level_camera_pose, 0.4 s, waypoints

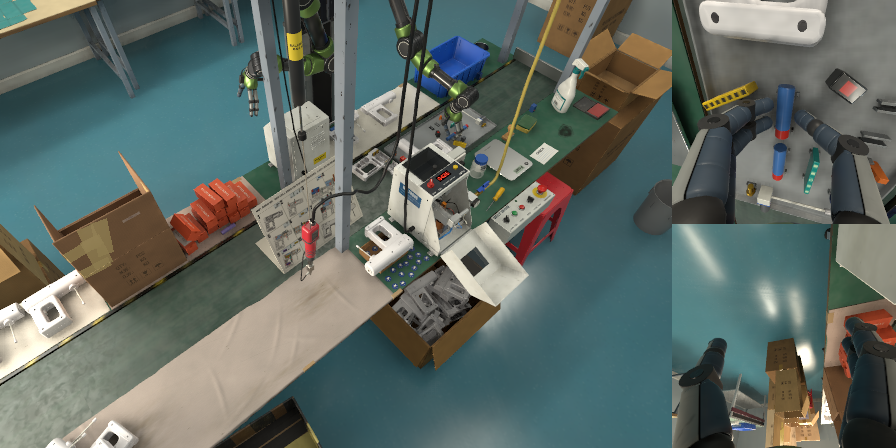R -391 1257 1548, -26 95 -17, 53 0 -85, 126, tips 0 -75 146, 12 74 147, -12 74 147. L 553 1485 1597, 12 98 -14, -63 19 75, 23, tips 0 20 146, 12 -20 147, -12 -20 147. Base. Camera 2251, 0 81 58, 100 0 0
R402814637474595483553500415126t500500500i500500500m500500500 L638871649512598486437519575023t500500500i500500500m500500500 B500500500

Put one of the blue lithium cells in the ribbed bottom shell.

L638871649512598486437519575000t500493500i500507500m500508500
